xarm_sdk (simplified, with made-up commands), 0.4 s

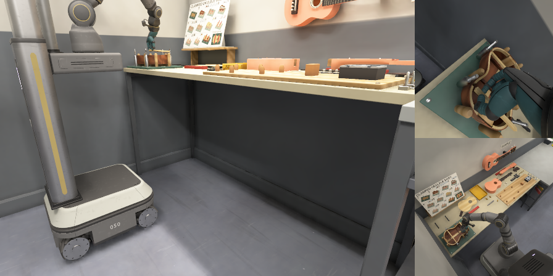R 458 162 900, 1 -27 -96, 4 96 -26, 0, tips 15 30 90, 16 47 91, 6 37 55. Base. Camera -248 -1255 877, 59 74 -32, 78 -62 -1
arm.set_servo_cartesian([458.4, 162.2, 900.0, -164.6, 0.9, 177.9])
arm.set_gripper_position(0)
arm.move_thumb(15.0, 30.3, 90.0)
arm.move_index(15.7, 47.2, 91.4)
arm.move_middle(5.6, 37.4, 54.6)
base.move(0.0, 0.0, 0.0)

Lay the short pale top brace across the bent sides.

arm.set_servo_cartesian([455.9, 176.3, 897.6, -164.4, 0.4, 180.7])
arm.move_thumb(15.7, 33.5, 88.7)
arm.move_index(16.4, 43.4, 89.5)
arm.move_middle(5.5, 37.0, 54.8)
base.move(-0.1, 0.0, 0.0)
